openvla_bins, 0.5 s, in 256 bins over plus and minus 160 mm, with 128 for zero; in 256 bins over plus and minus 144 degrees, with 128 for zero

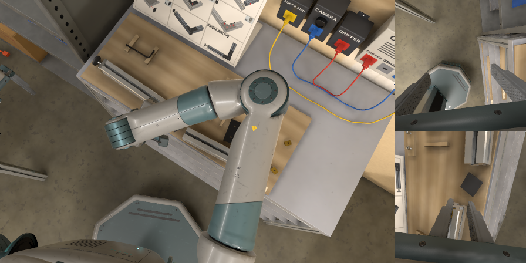R -101 -55 1012, 30 -22 93, -49 80 35, 30. L -489 -55 859, -1 24 97, 56 -80 21, 128. Base. Camera 1867, 1 -24 -97

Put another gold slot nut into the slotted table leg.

105 113 131 128 128 128 59 128 128 128 128 128 128 255 128 128 128
